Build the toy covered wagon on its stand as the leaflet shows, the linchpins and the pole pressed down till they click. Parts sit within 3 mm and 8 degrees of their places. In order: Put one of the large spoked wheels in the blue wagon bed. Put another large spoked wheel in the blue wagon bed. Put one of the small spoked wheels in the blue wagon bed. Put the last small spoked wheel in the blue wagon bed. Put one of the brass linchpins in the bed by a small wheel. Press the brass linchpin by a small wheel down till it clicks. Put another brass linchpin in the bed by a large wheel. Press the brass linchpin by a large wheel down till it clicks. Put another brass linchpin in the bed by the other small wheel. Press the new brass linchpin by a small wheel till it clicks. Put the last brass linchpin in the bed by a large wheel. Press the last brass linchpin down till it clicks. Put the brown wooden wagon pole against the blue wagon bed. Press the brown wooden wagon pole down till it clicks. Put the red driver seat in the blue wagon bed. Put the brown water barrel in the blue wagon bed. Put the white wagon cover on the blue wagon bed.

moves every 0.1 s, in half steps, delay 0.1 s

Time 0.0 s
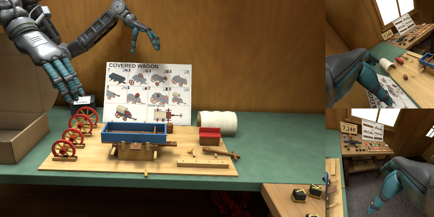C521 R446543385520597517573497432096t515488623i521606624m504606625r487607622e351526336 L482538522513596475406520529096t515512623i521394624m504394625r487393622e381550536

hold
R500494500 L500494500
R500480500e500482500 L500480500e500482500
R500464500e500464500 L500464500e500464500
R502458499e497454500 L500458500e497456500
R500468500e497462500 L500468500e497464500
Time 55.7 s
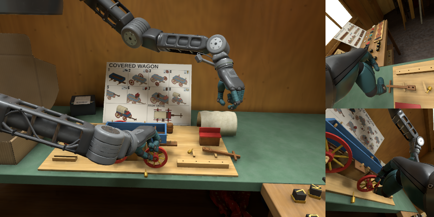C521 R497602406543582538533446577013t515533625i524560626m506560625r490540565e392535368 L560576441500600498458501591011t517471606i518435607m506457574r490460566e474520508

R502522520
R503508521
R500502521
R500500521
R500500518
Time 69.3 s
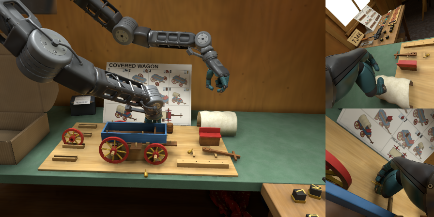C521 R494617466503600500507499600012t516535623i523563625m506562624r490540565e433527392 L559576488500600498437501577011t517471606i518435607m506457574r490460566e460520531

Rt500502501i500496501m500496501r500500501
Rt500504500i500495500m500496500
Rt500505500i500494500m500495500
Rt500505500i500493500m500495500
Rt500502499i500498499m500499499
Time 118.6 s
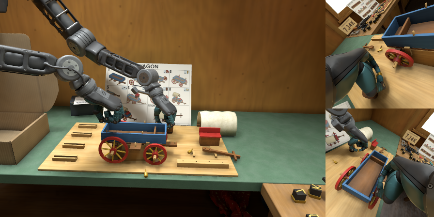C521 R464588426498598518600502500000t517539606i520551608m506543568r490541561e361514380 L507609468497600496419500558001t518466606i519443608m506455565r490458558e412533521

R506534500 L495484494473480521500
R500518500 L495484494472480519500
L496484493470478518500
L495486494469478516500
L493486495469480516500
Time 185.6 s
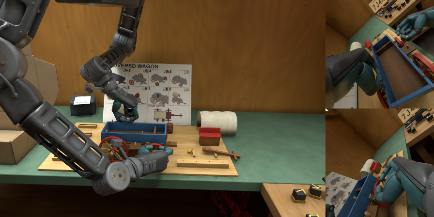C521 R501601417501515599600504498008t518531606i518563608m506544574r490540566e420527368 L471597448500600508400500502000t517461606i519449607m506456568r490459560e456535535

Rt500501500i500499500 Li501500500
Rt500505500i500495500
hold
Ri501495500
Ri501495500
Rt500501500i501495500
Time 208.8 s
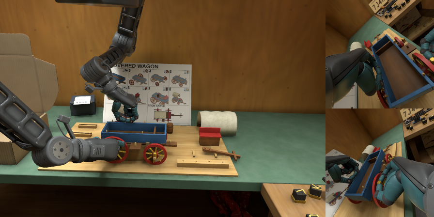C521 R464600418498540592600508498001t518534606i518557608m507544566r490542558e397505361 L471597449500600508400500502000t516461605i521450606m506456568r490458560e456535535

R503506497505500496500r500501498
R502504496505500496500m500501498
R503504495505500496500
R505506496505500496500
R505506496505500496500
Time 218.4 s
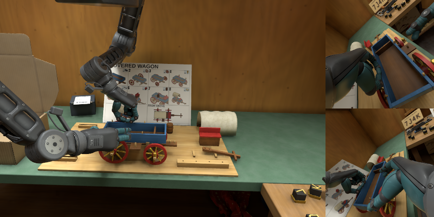C521 R466587414502533594600501498095t516491624i523604625m506598626r490540566e393499359 L471597449500600508400500502000t517459605i522450606m506455563r490457556e456535535

Li499503498
Lt501501500i498498501m500499498r500499498
Lt500502500i497497501m500500501r500501500
Li498498501m500501503r500502502
R500500500 Lm500501505r500502504
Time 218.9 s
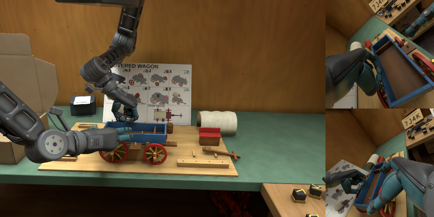C521 R466587414502533594600501498096t515488623i523603625m507606626r490540566e393499359 L471597449500600508400500502000t517461605i520449606m506455563r490457556e456535535

Lt500498499i500501500m500501504r500501504
R503500500500498500500t500512501i500494500m500493499 Lt501495498i501504499m500500501r500500502
R514496504496492498500t500517501i500489500m500488499 Lt501493497i501505498m500500499r500499499
R531490508490486498500t500516501i500489500m500489500 Lt501497499i500502500m500500497r500499497
R548486509485480498500t500513500i500489499m500487500 Lt501501500i499498501m500500497
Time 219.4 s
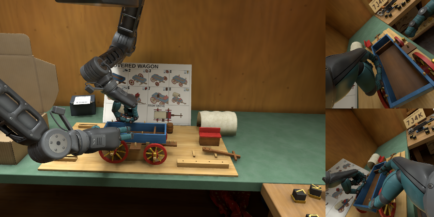C521 R468586415497536593600500503077t515503624i523593625m507596625r490540566e395499356 L471597449500600508400500502000t516460604i522450605m506456565r490457558e456535535

R559482512480474496500t500514500i500488500m500487500 Lt500501501m500499500r500501500
R566480514479470494500t500513500i500487500m500488500e571502430 Lt500501500i499498501m500500502r500501502
R568480517479470494500t500512500i500487500m500488500e583500427 Lm500500503
R567482516478470493500t500508500i500488500m500488500 Lt501497499i500501500m500501503r500500502
R567486519478470493500t500501500i500495500m500490500 Lt501494498i500504499m500500501
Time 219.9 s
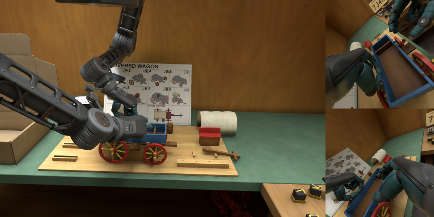C521 R484582419476552582596499529041t515520624i523575625m506577625r490540566e414500340 L471597449500600508400500502000t516461605i521449606m506456567r490458559e456535535

R567488519479470492500t500501500i500496500m500495500 Lt502492497i501506498m500500498r500499499
R567490519479472489500t500499500i501500500m499500500 Lr500499498
R564492518479472489500t500504500i500497500m500499500r500500499 Lm500500497r500499497
R564496518479470489500t500503500i500499500r500500501 Li497503499m500499498
R565498520481470487500t500504500i500498500m500497500r500500499 Lm500499498
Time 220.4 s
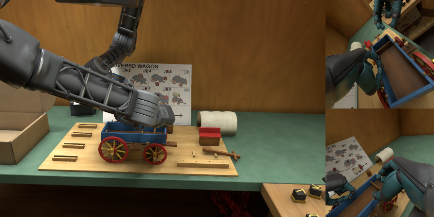C521 R500580423462569562584499554034t515522624i524571625m506572625r490540565e434505335 L471597449500600508400500502000t517459605i523451605m506456564r490457557e456535535

R564498521482470486500t500501500i500500501m500499500r500500501 Lt501496499i497502500m500499498r500499498
R564496521482470486500i500501500 Lt501500500i499500500m500500499r500500499
R564496521484470485500t500499500i500501500 Lm500501502r500501501
R562498522484470485500 Lm500501504r500502503
R561500521484470482500 Lm500501504r500501504
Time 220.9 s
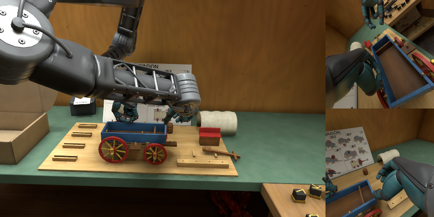C521 R515580428458582539567499574033t515523624i524571625m506571625r490540566e451516341 L471597448500600508400500502000t516461605i520450606m506456564r490458557e456535535

R562502520486470481500 Li500500501m500500503
R561510521487470482500 Lt501497499i500501500m500500502r500500502
R561520521487470482500 Lt502494497i501504498
R559530522488468481500 Lt502492496i501506497m500500498r500500498
R558540521490468480500 Lm500500497
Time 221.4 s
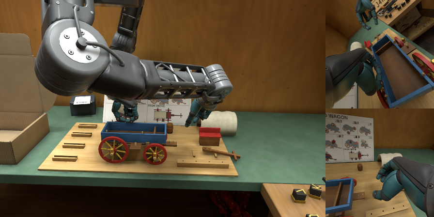C521 R532584432465592518544499590033t515523624i524571625m506571625r490540566e469522351 L471597449500600508400500502000t517460605i522450606m506456567r490458560e456535535

R558548518492470478500 Lt502493497
R557558516492470478500 Li498504499m500499498r500499498
R556564518492470478500 Lt502493497i497504499m500499498
R553568518492470478500 Lt501496499i497501500m500499497r500499498
R547566514494474481500 Lt501499500i497499501m500500499
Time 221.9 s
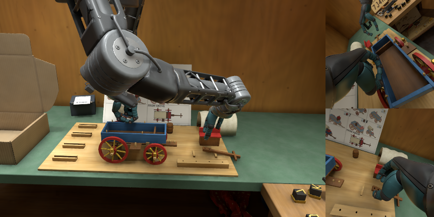C521 R547600436480598504517500598033t515523624i524571625m506571625r490540566e484525365 L471597448500600508400500502000t516459605i520450607m506455563r490457556e456535535

R530558510497484487500 Lt502500500m500501502r500500501
R512546505 Lm500501504r500501503
R500528500 Lt501499499m500501504
Lr500501503
Lt501495497i501503498m500500502
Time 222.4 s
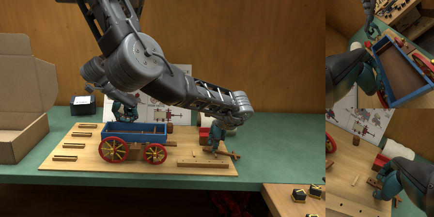C521 R551610438485599502511500599033t515523624i524571625m506571625r490540566e488526373 L471597448500600508400500502000t516461606i520450607m507456567r490458559e456535535

Lt502492496i502505497m500500499r500500499
R497502503 Li501506497m500499498r500499498
R489510509 Lm500500497r500499497
R482518516500500503500 Li498504499m500499497
R482524516 Lt502493497i497504499
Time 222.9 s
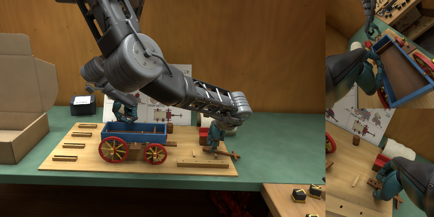C521 R549612439485599501511500599033t515523624i524571625m506571625r490540566e487527374 L471597449500600508400500502000t516459605i523452605m507456564r490457557e456535535

R488524511501500502500 Lt501496499i497501500m500499498r500499498
R492514507 Lt501499500i497499501r500499499
R497504503 Lt502500500m500501502r500501501
Lm500501503r500502503
Rt500505500i500495500m500495500 Lt501499499m500501504r500502504
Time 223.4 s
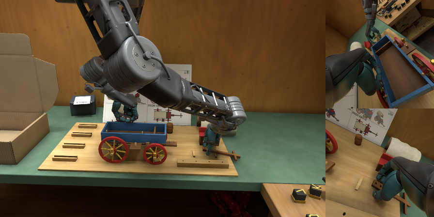C521 R548615441484599502511500599033t515523624i524571625m506571625r490540566e487528376 L471597448500600508400500502000t516461606i520450607m507456564r490458557e456535535

Lm500500503
Ri500495500m500495500 Lt501495498i501503499
Rt500504500i500495500m500495500 Lt502492496i501505497m500500499r500499499
Rt500504500i500495500m500495500 Lm500500498r500499498
Ri500495500m500495500 Li500505497m500500497r500499497
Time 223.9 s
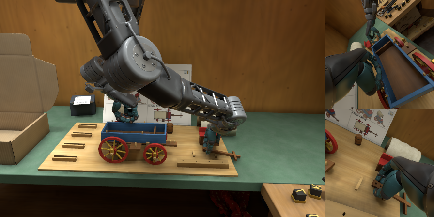C521 R548615441484599502511500599019t515529624i524564626m506563625r490540566e487528376 L471597449500600508400500502000t516459605i522450606m507456566r490458559e456535535

Rt500504500i500494500m500495500 Lt502493497
Rt500499500i500494500m500498500 Lt502493497i499506497m500499498r500499498
Rt500501500i500499500 Lt502493497i498505498
Rt501510497i499497498m500496498r500500498 Lt501498500i498501500m500499497r500499498
Rt502518494i499495497m500493496r500500497 Lt502499500i500501500m500500501r500500501
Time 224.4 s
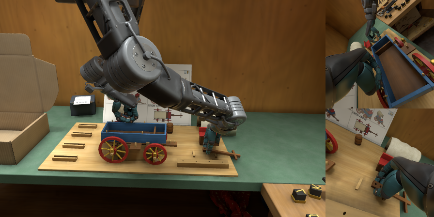C521 R548615441484599502511500599015t515530625i524560626m506560626r490540566e487528376 L471597448500600508400500502000t515459605i519450607m507455563r490457556e456535535

Rt502522493i498491497m499491496 Lt502499500i501500500m500501503r500501502
Rt502520494m499491496r500500497 Lm500501504r500502504
Ri498490497r500500497 Lt501499499m500501503
Rt501518494m500490496 Lt501499499m500500502r500501502
Rr500500497 Lt502496498i500503499
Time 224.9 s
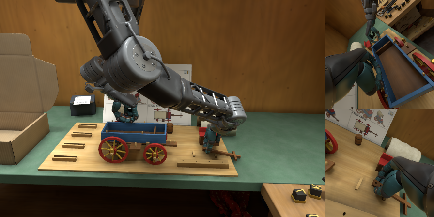C521 R548615441484599502511500599013t516532624i524560626m506560625r490540561e487528376 L471597449500600508400500502000t516461606i520450606m507456567r490459559e456535535

Lt502492496i500506497m500500499r500500499
R500498500r500501497 Lm500500498r500499498
R500484500 Lm500500497
R496468501 Lr500499498
R479458500500500497500r500501498e480492456 Lt502492497i501507497m500499498
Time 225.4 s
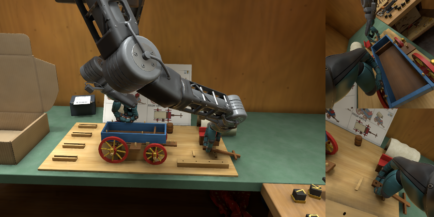C521 R547611441484599502511500599013t515532624i524560626m507560625r490541558e486528374 L471597448500600508400500502000t516460605i520450606m507456564r490458557e456535535

R455458497500498494500
R431458491501494492500 Lt502497499i500501499m500499497r500499498
R417458490501492489500 Lt501499500i498500500m500500501r500499500
R410458488502492487500 Lm500501503r500501502
R410460491502494487500 Lt501499499m500501504r500502503
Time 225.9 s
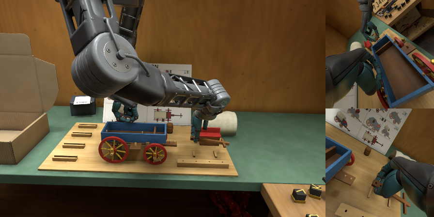C521 R530600438493600501506499600013t515532624i524560626m507560625r490542556e472525357 L471597448500600508400500502000t516460606i520449607m507455564r490457556e456535535

R417472493502494490500 Lt501499499i501500500m500501503r500502503
R429490495501494492500 Li501500500m500500502
R452512497 Lm500500502r500500502
R475524498
R492520499
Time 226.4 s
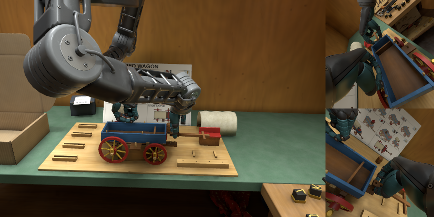C521 R515600437499600501503499600013t515532624i524560626m507560625r490542556e461523350 L471597449500600508400500502000t516461605i520449606m507456568r490459560e456535535

hold
hold
hold
R499504498
R500506497502500499500
R499508496503500497500
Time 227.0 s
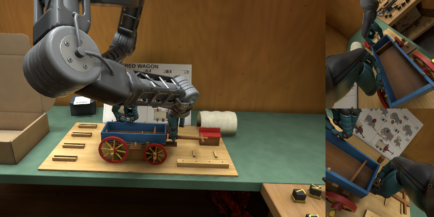C521 R515601437499600502503498600013t515532624i524560626m507560625r490542556e461523350 L471597449500600508400500502000t516461605i520449606m507456568r490459560e456535535

R499508496503500497500
hold
R500502500
hold
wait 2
R500502500500498497500
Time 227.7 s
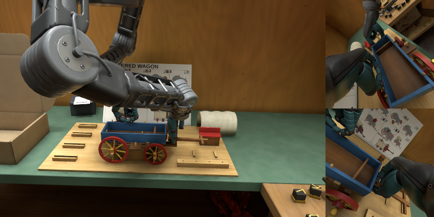C521 R515602436500600503503497600013t515532624i524560626m507560625r490542556e460523350 L471597449500600508400500502000t516461605i520449606m507456568r490459560e456535535

R501504502
hold
R500502503 Lt501499500
R500502500
R501504502
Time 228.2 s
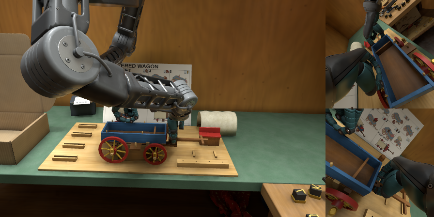C521 R515603436502600503502497600013t515532624i524560626m507560625r490542556e460523350 L471597449500600508400500502000t517461605i520449606m507456568r490459560e456535535

R500502500 Lt501496498i500502499
R500502497 Lt502493496i501505497m500500499r500500499
R497502497 Li501506497m500500497r500499497
R497502500 Lt502493497
R498502501 Li498504499m500500497r500499497
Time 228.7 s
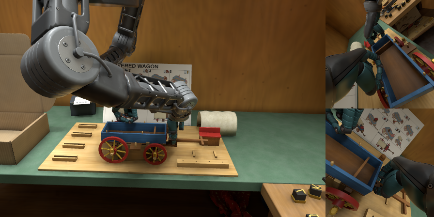C521 R515603436502600503502497600013t515532624i524560626m507560625r490542556e460523350 L471597449500600508400500502000t517459605i524451605m507456565r490458558e456535535

R501504502 Lm500499498
R501508502 Li497504499m500499498
R500508500 Lt502493497
R500506500 Lt501496498i498503499m500499498r500499498
R500500500 L501500502t501499500i499500500m500500499r500499499
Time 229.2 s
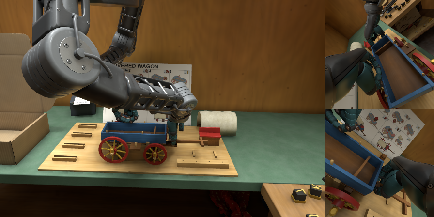C521 R515605436502600503502497600013t515532624i524560626m507560625r490542556e460523351 L471597448500600508400500502000t516459605i520450607m507455563r490457556e456535535

Lt502500500m500501502r500500501
Lm500501504r500501503
L498502501m500501504r500502504
Lt501499499i501500500m500500503
Lr500501502
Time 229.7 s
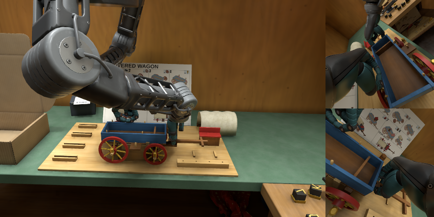C521 R515604436502600503502497600013t515532624i524560626m507560625r490542556e460523350 L471597449500600508400500502000t517461606i520449607m507456566r490458559e456535535

Lm500500502
R500500500498502501500 Lr500500501
hold
R500504500
R499506498
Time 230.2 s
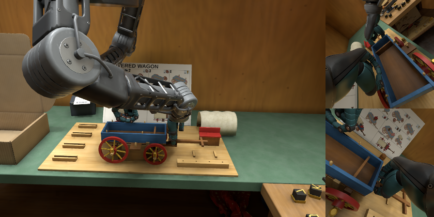C521 R515604437501600503503497600013t515532624i524560625m507560625r490542556e460523351 L471597449500600508400500502000t517461606i520449607m507456568r490459560e456535535

R500500500 L500500500
hold
hold
Li500501500
Lt501498500
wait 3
R499500498497500500500
R499502498
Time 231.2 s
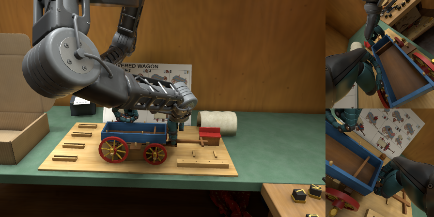C521 R515604436501600502503498600013t515532624i524560625m507560625r490542556e460523351 L471597449500600508400500502000t517460606i520449607m507456568r490459560e456535535

R500506500t503519494r500501499
hold
R500500500 L500500500
hold
Lt501499499
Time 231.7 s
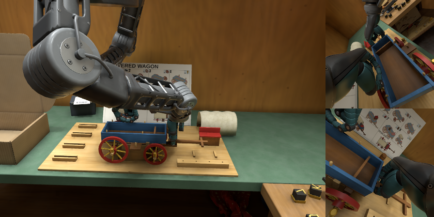C521 R515604436501600501503499600013t516532624i524560625m507559625r490543555e460523351 L471597449500600508400500502000t517460606i520449607m507456568r490459560e456535535

R500500500
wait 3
R500500500498498501500
R500500500498496501500
R500504500500496503500 Lt501498499
R500506500
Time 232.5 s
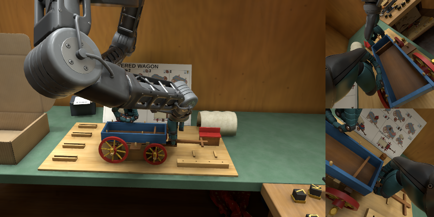C521 R515604436500600501501499600013t516532624i524560625m507559625r490543555e461524351 L471597449500600508400500502000t517460606i520449607m507456568r490459560e456535535

Rt501519493i499491497
R500498500
R500498500
hold
hold
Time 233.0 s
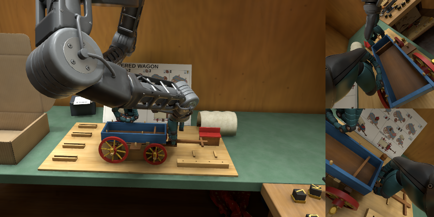C521 R515604436500600501500499600013t516532624i524560625m507559625r490543555e462524351 L471597449500600508400500502000t517460606i520449607m507456568r490459560e456535535

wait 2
Rt500511497i499495498m499495498
Rt500501500i500499500m500499500
Rt500498500i500502500m500502500
Rt500496500i500504500m500504500
Rt500495500i500507500m500507500r500499502
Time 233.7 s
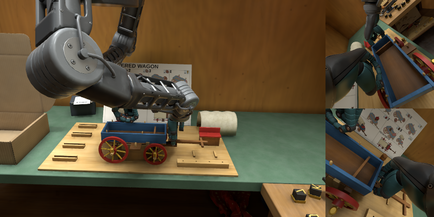C521 R515604436500600501500499600017t516529624i524561626m507561625r490543555e462524351 L471597449500600508400500502000t517460606i520449607m507456568r490459560e456535535

Rm500506500r500499505
Rt499499500r500499505
Rr500499505
R500494500i499500500r500499505
R500484500t500501500r500499505
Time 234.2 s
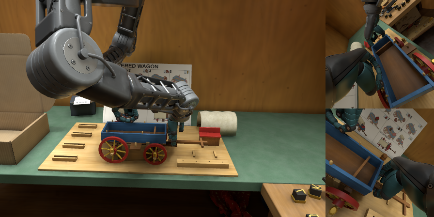C521 R515604437500600501500499600026t515526624i524567626m507567625r490541562e462524351 L471597449500600508400500502000t517460606i520449607m507456568r490459560e456535535

R501478502r500499504
R501482507500500506500
R501488513499502511500
R502496517499502514500
R500502518499502514500
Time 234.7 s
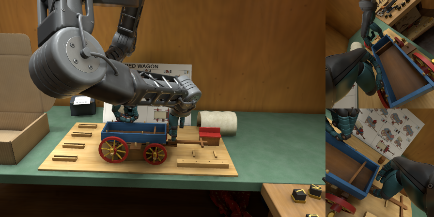C521 R515600439493600501501499600025t515527624i523567626m507567625r490540566e464524352 L471597449500600508400500502000t517460606i520449607m507456568r490459560e456535535

R499506517501502513500
R499506511501502510500
R501504504
R501502502500500500500
R500500500
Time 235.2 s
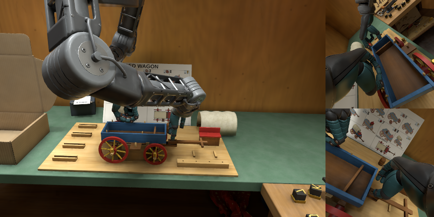C521 R514601441487599501502499600025t515527624i523567626m507567625r490540566e466525355 L471597449500600508400500502000t517460606i520449607m507456568r490459560e456535535

hold
hold
R500506500 L500502500
R500510500 L500506500
R499514498 L500508500
R499516498 L499510498
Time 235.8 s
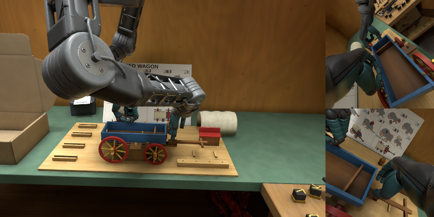C521 R515602441487599501502499600025t516527624i523567626m507567625r490540566e466525355 L471597449500600508400500502000t517460606i521449606m507456568r490459560e456535535

R499520498t498500500 L500512500t501495498i500504499
R496522498 L498514501t501492497i500506498m500500498r500500499
R493522498 L498514504t502492497i500507498m500500497r500499497
R492524497t496499501 L498516504
R493524498 Lm500500497
